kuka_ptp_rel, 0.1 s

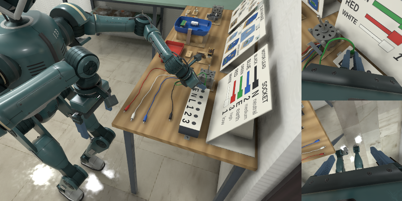R joints 107 37 -86 106 -73 100 -109, 411 -128 242, 0 0 -100, 0 -100 0, 110. L joints 79 46 -90 86 34 -77 89, 635 351 91, 58 46 -67, 62 -79 0, 12. Torso joints 344. Base. Camera 725 -427 730, -29 64 -71, 90 43 1

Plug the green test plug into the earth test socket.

L: PTP_REL {A1 -0.63, A2 -0.22, A3 -0.10, A4 -0.37, A5 -0.49, A6 0.44, A7 0.41}
L: GRIP(0.0)
